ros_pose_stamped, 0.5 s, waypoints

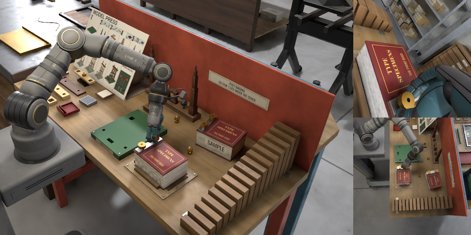R 374 -239 982, 1 1 -100, -88 -47 -1, 29, tips 13 18 104, 18 60 105, 3 60 105. Base. Camera -235 -949 1765, 56 57 -60, 72 -69 3
pose: {position: {x: 0.3736, y: -0.2386, z: 0.9817}, orientation: {x: -0.857, y: 0.515, z: 0.000, w: 0.004}}
gripper: {position: 0.0286}
thumb: {thumb_x: 0.0129, thumb_y: 0.0185, thumb_z: 0.1045}
index: {index_x: 0.0178, index_y: 0.0597, index_z: 0.1051}
middle: {middle_x: 0.0034, middle_y: 0.0598, middle_z: 0.1048}
base: {forward: 0.0000, left: 0.0000, turn_left: 0.000}

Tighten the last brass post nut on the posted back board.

pose: {position: {x: 0.3743, y: -0.2386, z: 0.9825}, orientation: {x: -1.000, y: -0.031, z: -0.001, w: 0.002}}
gripper: {position: 0.0305}
thumb: {thumb_x: 0.0129, thumb_y: 0.0187, thumb_z: 0.1045}
index: {index_x: 0.0178, index_y: 0.0605, index_z: 0.1051}
middle: {middle_x: 0.0034, middle_y: 0.0609, middle_z: 0.1048}
